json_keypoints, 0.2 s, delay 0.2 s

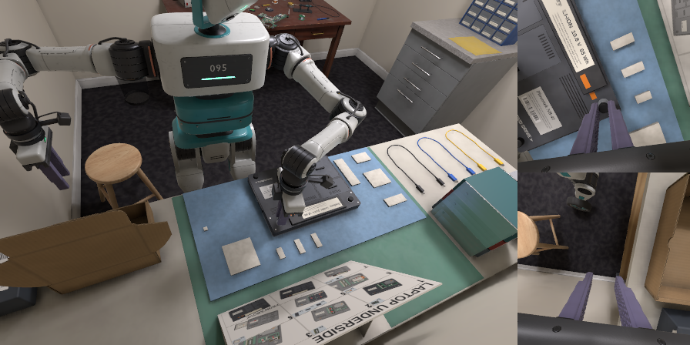R 260 -481 977, 0 0 -100, 100 9 0, 40. L 510 114 934, 0 0 -100, 99 -17 0, 16. Base. Camera 850 -126 1631, -58 25 -77, 28 95 9
{"right": {"points": [260.4, -480.5, 1097.2, 230.7, -483.6, 977.2, 290.1, -478.0, 977.2]}, "left": {"points": [509.4, 114.5, 1054.2, 527.7, 111.3, 934.3, 491.8, 117.4, 934.2]}, "base": [0.0, 0.0, 0.000]}

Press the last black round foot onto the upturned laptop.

{"right": {"points": [260.3, -480.4, 1097.2, 230.5, -483.4, 977.2, 290.0, -477.8, 977.2]}, "left": {"points": [509.5, 114.4, 1048.8, 519.8, 112.3, 928.9, 500.0, 115.7, 928.8]}}
